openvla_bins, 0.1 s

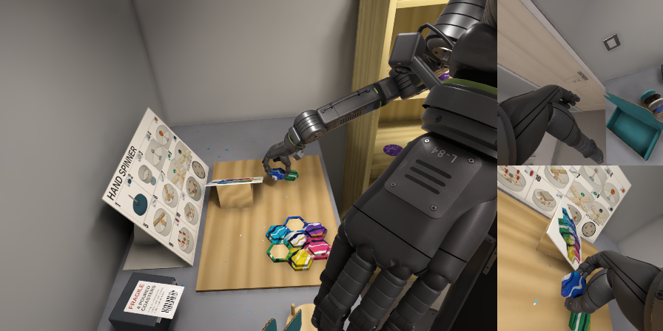R 91 20 1059, 10 78 62, -91 -19 38, 42, tips 12 11 105, 20 66 106, 5 66 105, -8 37 47, -18 35 42. L 93 85 251, 10 78 61, 82 -42 40, 81, tips 13 10 103, 18 -89 104, 3 -90 105, -11 -90 102, -24 -88 86. Base. Camera 749, -10 -78 -61

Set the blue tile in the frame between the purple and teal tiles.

130 134 119 126 116 118 85 128 128 128 128 128 128 128 128 128 128 128 128 128 128 128 128 128 128 128 128 128 255 128 128 128 128 128 128 128 128 128 128 128 128 128 128 128 128 128 128
